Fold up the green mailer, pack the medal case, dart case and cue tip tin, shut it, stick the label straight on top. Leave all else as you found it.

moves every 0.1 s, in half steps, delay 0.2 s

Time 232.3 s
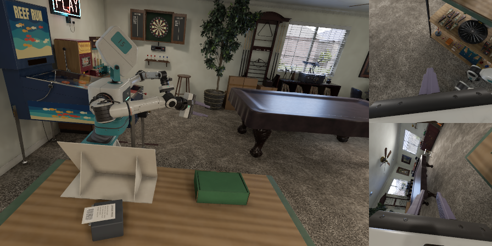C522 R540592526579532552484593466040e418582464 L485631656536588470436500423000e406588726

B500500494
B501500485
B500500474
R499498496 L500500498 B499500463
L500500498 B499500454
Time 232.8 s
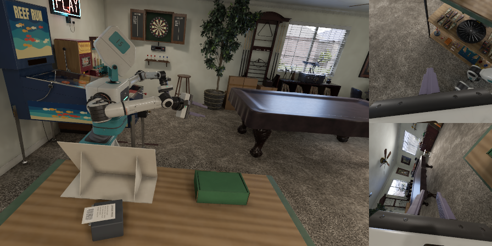C522 R537592523580533550483593466040e413582463 L484631654536588469434500425000e407588726

R499500496 L500500498 B500500446
L500500498 B500500439
B500500432
B500500427
B500500424
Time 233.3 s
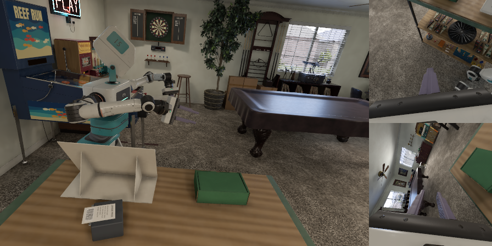C522 R521592493588532534477593470040e388582457 L493631631529588463421500438000e431588716

B500500423
R498500500 B500500422
B500500423
R500500500 B500500427
B500500431
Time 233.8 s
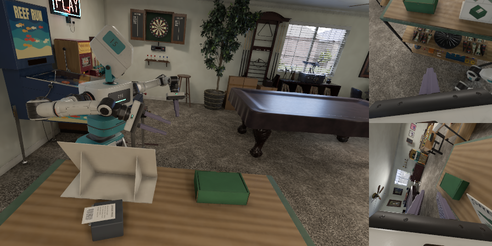C522 R485592453594532507470593478040e348582458 L499631594517588457407500463000e464588693

B500500437
B500500444
R502500500 B500500452
B500500461
B500500471
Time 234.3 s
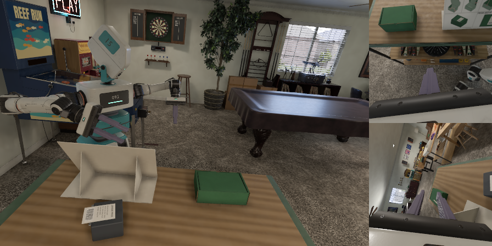C522 R446592429593532483465593486040e314582467 L495631561506588454401500488000e487588666

R502500500 B500500481
L502500502
R504500503
hold
hold
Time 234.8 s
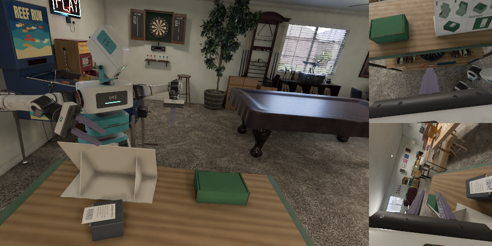C522 R430592422591532474464593490040e303582473 L492631549501588453400500498000e493588654

hold
R472518470
R447538443
R440558435
R447568443
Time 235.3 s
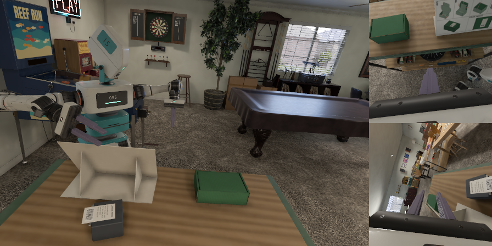C522 R429593420591533474464593489040e302583473 L492631550501588453400500498000e493588655

R454578451
R461584458
R466590465
R472594470
R475596473
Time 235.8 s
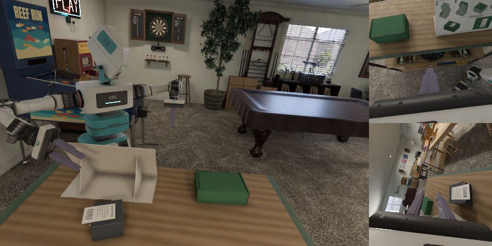C522 R415613405591533475464593490040e298594474 L492631550501588453400500498000e493588655

R479590475
R486556484
hold
hold
hold
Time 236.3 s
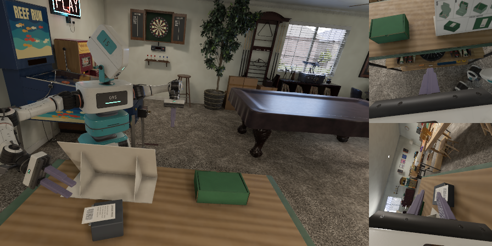C522 R409635398591532475464593490040e300603473 L492631550501588453400500498000e493588655

R500502500
hold
R498518500501500494500
R496548501504500484500
R494572499507500477500
